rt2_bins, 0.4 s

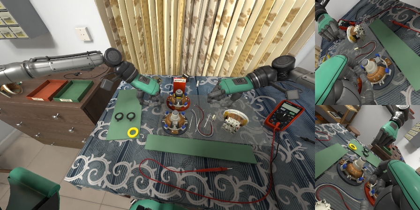R 543 -75 106, -9 33 -94, -26 90 34, 22, tips 17 21 106, 17 73 108, 6 44 74, -10 40 66, -22 39 59. L 466 168 118, 0 -4 -100, -14 99 -4, 8, tips 18 -31 107, 18 -62 109, 7 -45 62, -11 -43 56, -22 -42 51. Base. Head 18 36. Camera 173 27 472, 63 25 -73, 30 -95 -6

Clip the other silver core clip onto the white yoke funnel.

0 128 128 128 128 128 128 196 128 128 128 128 128 128 128 128 128 128 128 128 128 128 128 162 71 124 128 127 130 255 128 128 128 128 128 128 128 128 128 128 128 128 128 128 128 128 128 128 128 128
